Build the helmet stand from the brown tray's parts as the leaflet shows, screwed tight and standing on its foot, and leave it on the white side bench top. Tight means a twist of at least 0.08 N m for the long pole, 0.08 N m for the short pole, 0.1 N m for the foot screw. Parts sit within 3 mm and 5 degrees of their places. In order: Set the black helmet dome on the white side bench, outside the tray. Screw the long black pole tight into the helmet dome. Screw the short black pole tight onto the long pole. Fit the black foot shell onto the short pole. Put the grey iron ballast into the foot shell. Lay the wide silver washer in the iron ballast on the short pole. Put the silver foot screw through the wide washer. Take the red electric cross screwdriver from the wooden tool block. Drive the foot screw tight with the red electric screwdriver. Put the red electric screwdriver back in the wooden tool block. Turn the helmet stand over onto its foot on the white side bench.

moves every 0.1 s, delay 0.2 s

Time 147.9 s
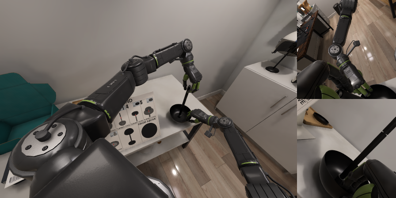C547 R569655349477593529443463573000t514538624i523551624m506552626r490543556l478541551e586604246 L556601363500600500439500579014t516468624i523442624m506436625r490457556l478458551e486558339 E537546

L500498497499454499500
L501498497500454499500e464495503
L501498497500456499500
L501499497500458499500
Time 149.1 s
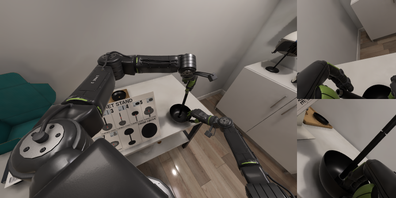C547 R569655349477593529443463573000t514538624i523551624m506552626r490543556l478541551e586604246 L557600363501600499448500414017t516470624i523441624m506435625r490457556l478458551e467555343 E537546

L500499500500443501500t500501500i500498500r500501502l500501501
L499499499500443501500t499501500i500497501r500502504l500500503e553491480
Re496494504 L498499499500443501500i500500501m500505500r500502510l501502509e552480475
L498498500500449501500i500501501e547478473
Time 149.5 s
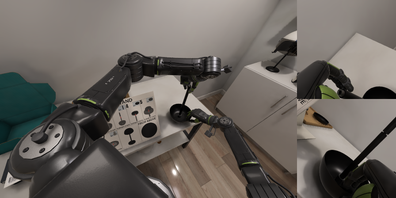C547 R569654349477593529443463573000t514538624i523551624m506552626r490543556l478541551e586604245 L557600364501600500528500404017t516470624i523441624m506435625r490457556l478459551e487554339 E537546

L498498499500454500500i500503501m500505500e543490472
L499496499500462500500t500497500i500499500m500500499r500500501l500500501e537498471
L499497499500479500500t501491499i500502499m500502499r500500498l500500498e523501481
Re499499502 Lt501486497i499504498m500505498r500500497
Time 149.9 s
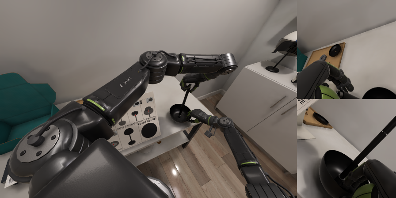C547 R569655349477593529443463573000t514538624i523551624m507552626r490543556l478541551e586604246 L557601363500600500587500451016t515471624i523441625m506440625r490459566l479461560e506547329 E537546

Lt499501500i500500501m500499500r500500501l500500501
L498499498500500500500t499499499i500499500m500502499r500500501l500500501
Lt500493498i500502499m500504498r500500498l501500498
Lt501488496i500505498m499506497
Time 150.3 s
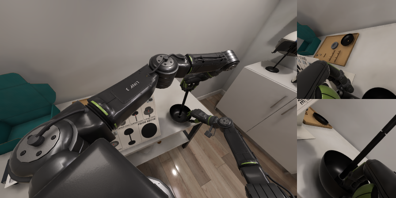C547 R569655349477593530443463573000t514538624i523551624m507552626r490543556l478541551e586604246 L557600363500600500595500468010t516466624i523443624m506440625r490460564l478461558e511548325 E537546

L498499499500506500500t501489497m499506498r500500497
L498500499500522500500r500500497l501499498e482491514
L498500499500536500500m500507498l501499498
L498500498500545500500t499491497i499501500r500500497l500500498
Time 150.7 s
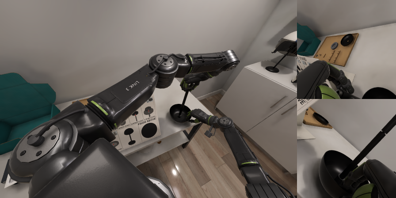C547 R569655349477593530443463573000t514538624i523551624m507552626r490543556l478541551e586604246 L557600363500600500594500465007t516465623i523446623m506440624r490460562l479461557e510548325 E537546

L499500498500552500500t497491497r500499497l500500498e459485521
L499501498499555500500i499502499l500500498
L498501497499556500500
L498501497499556500500t496491497r500499498l500499498e451498516
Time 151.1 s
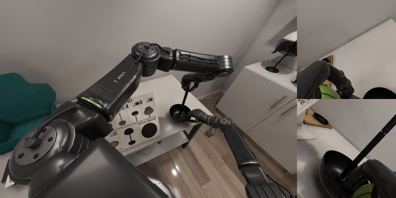C547 R569654349477593530443463573000t514538624i523551624m507552626r490543556l478541551e586604246 L557600363500600501554500416006t518464623i523445624m506441625r490459559l479460554e495541335 E537546

L499501498500557500500
L499501498500556500500e454503509
L498501498499555499500t495491497i500502500r500499499l500499499
L498501499499550499500e468504503
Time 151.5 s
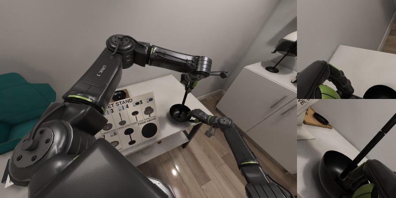C547 R569655349477593530443463573000t514538624i523551624m507552626r490543556l478541551e586604246 L558600363500600500474500403006t518464623i523446623m506441625r490458557l478459551e475539341 E537546

L499501500500543499500
L499500501500539499500
L499501501500537499500
L499501501500536500500
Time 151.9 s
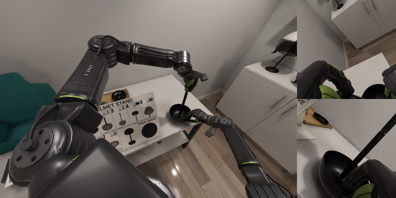C547 R569654349477593529443463573000t514538624i523551624m507552626r490543556l478541551e586604246 L557600362500600500416500446006t517465623i523446624m506441625r490457556l478458551e461540343 E537546

L500500500500536500500e508527502
Re498499502 L500500500499539500500e518535501
L500500500499544500500e530538498
L499500500500547500500
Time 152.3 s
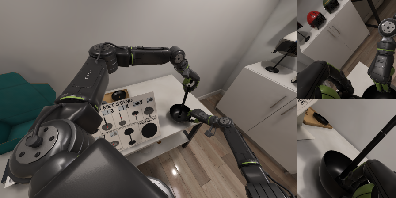C547 R569654349477593529443463573000t514538624i523551624m507552626r490543556l478541551e586604246 L557600362500600501400500498006t517465623i523446624m506441625r490457556l478458551e460548344 E537546

L499500499500546501500t495491497m500507497
L500500499500543501500
L500500499500535501500t497495499i500501500m500504499
L499500499501519501500t501499500i500499500m500501500
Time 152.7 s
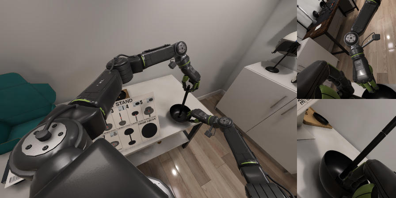C547 R569655349477593529443463573000t514538624i523551624m507552626r490543556l478541551e586604246 L557600363501600500420500560006t516465623i523446624m506441625r490457556l478458551e475558342 E537546

Lt501502500i500497500m500498500
Lt501504500i500495500m500496500
L499500499500492500500
L500499498500476500500t500502500
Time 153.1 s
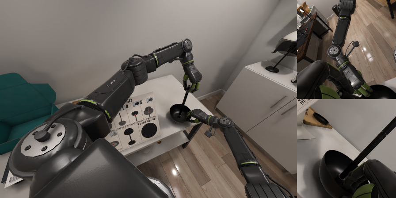C547 R569655349477593529443463573000t514538624i523551624m507552626r490543556l478541551e586604246 L556601363500600500443500582009t517466624i523445624m506439625r490457556l478458551e487557339 E537546

L500499498500463500500
L499498497500456499500e451501510
L500498497500454499500
L500498497499454499500
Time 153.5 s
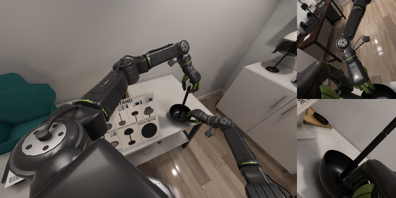C547 R569655349477593529443463573000t514538624i523551624m507552626r490543556l478541551e586604245 L556601363499600500421499561016t517469624i523441624m506436625r490457556l478458551e476559342 E537546

L501498498499457499500
L501499498500458499500
L501499498500458500500
L501499498500458500500
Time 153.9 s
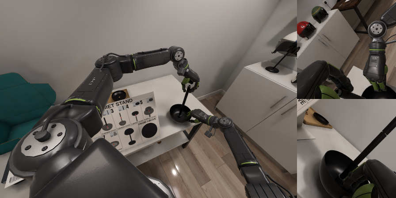C547 R569655349477593529443463573000t514538624i523551624m507552626r490543556l478541551e586604246 L557601363500600500400500500016t517469624i523441624m506436625r490457556l478458551e461556344 E537546

L501499499500457500500
L501499499500452500500
Rt503511496 L501499500500448500500
L502498499500445500500
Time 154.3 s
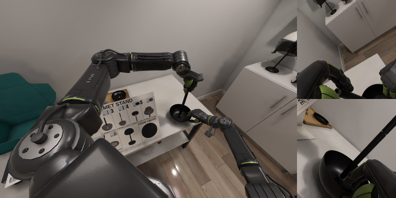C547 R569655349477593529443463573000t514538624i523551624m507552626r490543556l478541551e586604246 L557601363500600500419500442016t517469624i523441624m506436625r490457556l478458551e460552344 E537546

L501498500500443500500e550496492
L501498500500443501500
L500498500500443501500
L499499499500442501500e554499480
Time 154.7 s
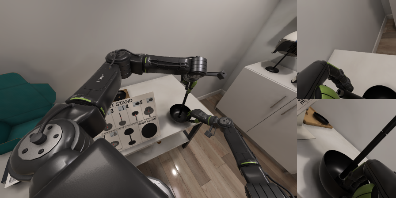C547 R569655349477593529443463573000t515538624i523551624m507552626r490543556l478541551e586604246 L557601363501600500485500401016t517469624i523441624m506436625r490457556l478458551e476551342 E537546

L499500499500443501500t498501500i501499501m500503500r500502507l501502506e553488475
L499499499500447501500i501501501m500505500r500502510l501503509e549484472
L499498499500453500500t499501501m500505500
L499496499500461500500t500498500i500499500m500500499e537501472
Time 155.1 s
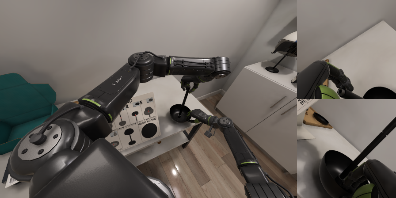C547 R569655349477593530443463573000t515538624i523551624m507552626r490543556l478541551e586604246 L557601363501600500563500422016t516469624i523440624m506437625r490458558l478459552e497550335 E537546

Re500498502 L498499498500477500500t501491498i499502499m500502498r500500499l500499499e524500481
Lt501485496i499505498m500505498r500500497l501500497
Lt501487496i499506498m500506498l501500497
Lr500500497l501500497
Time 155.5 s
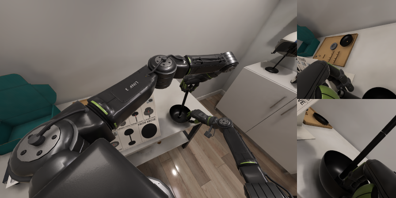C547 R569656349477593530443462573000t515538624i523551624m507552626r490543556l478541551e585604246 L557601363500600500594500467012t515468624i524441625m506440624r490459565l479461559e511548325 E537546

Lm500506497r500500497
Ll500500498
L499498500r500500497l500500498
L498497500l500500498
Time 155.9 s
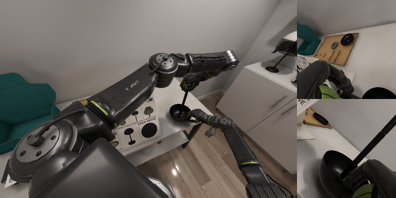C547 R569654349477593530443463573000t515538624i523551624m507552626r490543556l478541551e586604246 L557601363500600500595500467008t515465623i523443624m506441624r490459561l479461555e511547325 E537546

hold
Lr499499498l500499499
hold
hold
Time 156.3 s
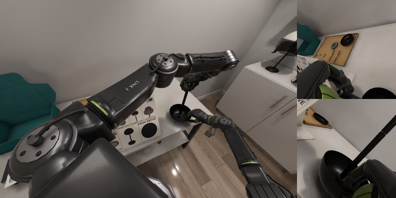C547 R569654349477593530443463573000t515538624i523551624m507552626r490543556l478541551e586604246 L557601364500600500594500467008t516465623i523443624m506441624r491460558l479461553e511547325 E537546

L499498499500510500500m500506498r500499499l500499499
L499498498500526500500
L498498498500538500500
L498499498500545500500r500499499l500499499e464486521
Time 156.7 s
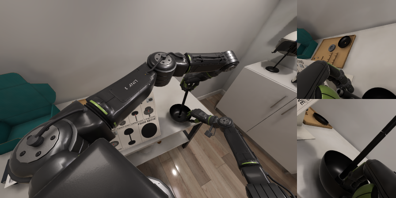C547 R569654349477593530443463573000t515538624i523551624m507552626r490543556l478541551e586604246 L557601364500600500590500457008t516465623i523443624m506441624r490458557l478459552e510547326 E537546

L499499498500552500500
L499499497499556500500
L499499497499557500500e453491517
L499499498500556500500
